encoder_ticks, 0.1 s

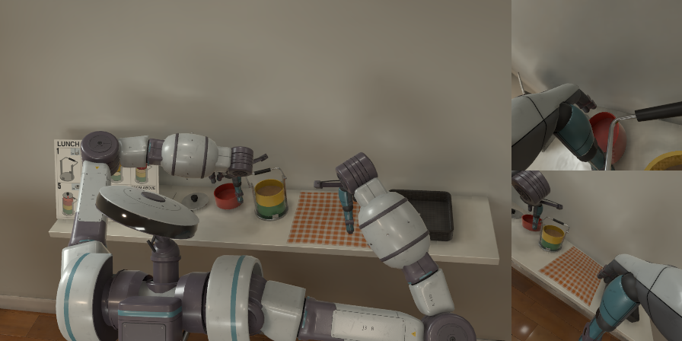R joints 23 76 57 134 88 -101 33, 471 -456 218, 0 0 -100, 100 0 0, 119, tips 21 -14 152, 30 130 154, 6 130 155. L joints 146 16 -110 100 70 -102 127, 786 -6 67, 12 12 -99, -67 -72 -17, 119, tips 21 14 152, 30 -127 154, 5 -130 154. Torso joints 284. Base. Camera -809 -496 1270, 80 19 -57, 15 -98 -12
2312,2914,2700,3577,3050,900,2422,119,21,-14,152,30,130,154,6,130,155,3712,2226,798,3182,2840,892,3489,119,21,14,152,30,-127,154,5,-130,154,284,0,0,2048

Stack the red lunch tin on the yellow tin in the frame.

2312,2913,2700,3577,3050,900,2422,119,21,-14,152,30,130,154,6,130,155,3701,2221,780,3184,2831,906,3505,111,21,7,153,30,-121,155,5,-122,154,284,0,0,2048
